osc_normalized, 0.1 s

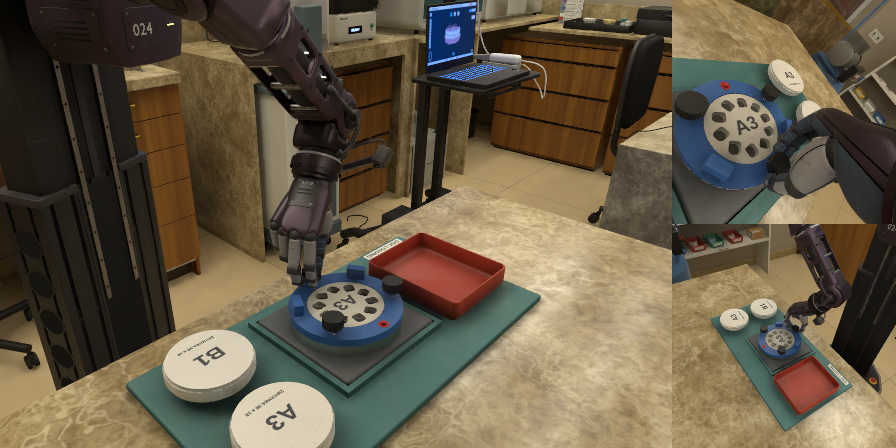R 448 -155 67, 0 1 -100, 6 -100 -1, 24, tips 12 21 105, 20 57 106, 6 58 105, -8 34 55, -18 32 50. Base. Camera 699 -678 427, -34 82 -45, 92 39 0

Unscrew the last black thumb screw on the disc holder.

[0.000, 0.000, 0.000, 0.000, 0.000, 0.000, 0.58, 0.002, 0.003, -0.006, -0.003, -0.008, -0.003, -0.001, -0.012, -0.003, 0.000, 0.000, 0.000, 0.000, 0.000, 0.000, 0.000, 0.000, 0.000]
